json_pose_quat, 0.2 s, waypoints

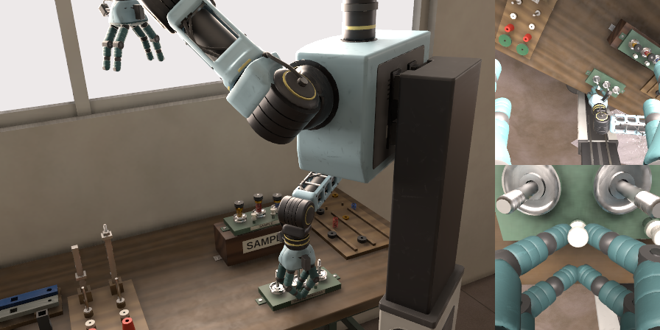R 185 15 43, 1 -1 -100, -50 -86 1, 6, tips 19 -10 131, 19 11 131, -19 6 128, -19 -6 128. L 559 116 606, 0 0 -100, 0 -100 0, 112, tips 19 66 131, 19 -66 131, -19 -66 131, -19 66 131. Base. Camera -323 847 777, 57 -73 -37, -80 -59 -5
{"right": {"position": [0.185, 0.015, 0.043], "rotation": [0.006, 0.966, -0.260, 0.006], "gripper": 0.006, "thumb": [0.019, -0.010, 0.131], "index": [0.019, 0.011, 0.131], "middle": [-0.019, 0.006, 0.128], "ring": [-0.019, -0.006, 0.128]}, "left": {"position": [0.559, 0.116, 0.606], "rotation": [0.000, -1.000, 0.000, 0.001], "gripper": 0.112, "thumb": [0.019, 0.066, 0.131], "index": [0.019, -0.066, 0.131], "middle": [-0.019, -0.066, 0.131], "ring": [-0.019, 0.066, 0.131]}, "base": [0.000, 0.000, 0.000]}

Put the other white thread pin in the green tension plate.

{"right": {"gripper": 0.000, "thumb": [0.019, -0.010, 0.130], "index": [0.019, 0.010, 0.130], "middle": [-0.019, 0.005, 0.128]}, "left": {"rotation": [0.001, -1.000, 0.000, 0.001]}}
